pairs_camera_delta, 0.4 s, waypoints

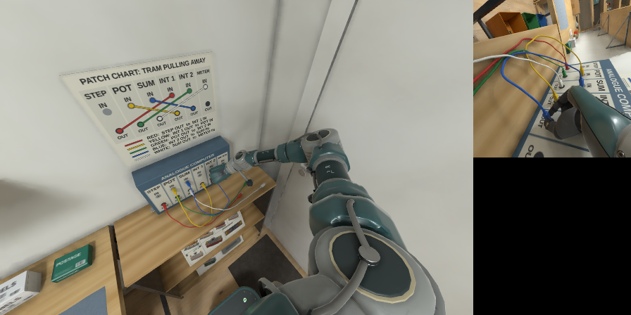R -111 115 820, -35 24 91, -80 43 -42, 0, tips 16 36 124, 16 57 125, 7 45 62, -10 43 56, -22 42 51. Base. Camera 736, 0 -70 -71

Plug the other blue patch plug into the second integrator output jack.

position x=+0 y=-2 z=+3 rotation rx=+1.5 ry=-1.2 rz=+0.1 grip=-1 thumb thumb_x=+4 thumb_y=+35 thumb_z=-18 index index_x=+7 index_y=-34 index_z=-20 middle middle_x=+0 middle_y=+0 middle_z=+1 ring ring_x=+0 ring_y=+0 ring_z=+1 little little_x=+0 little_y=+0 little_z=+0 | base forward=+0 left=+0 turn_left=+0.0
